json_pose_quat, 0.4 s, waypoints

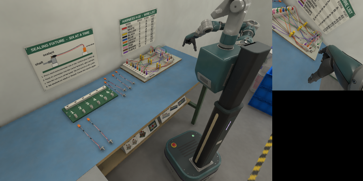R 445 -142 1001, 4 -13 -99, 96 29 0, 69, tips 15 -12 123, 15 101 125, 7 44 74, -10 40 66, -21 39 60. Base. Camera -473 777 1608, 68 -33 -65, -45 -90 -1
{"arm": {"position": [0.445, -0.142, 1.001], "rotation": [0.055, 0.593, 0.802, -0.042], "gripper": 0.069, "thumb": [0.015, -0.012, 0.123], "index": [0.015, 0.101, 0.125], "middle": [0.007, 0.044, 0.074], "ring": [-0.010, 0.040, 0.066], "little": [-0.021, 0.039, 0.060]}, "base": [0.000, 0.000, 0.000]}

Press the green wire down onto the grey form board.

{"done": true}
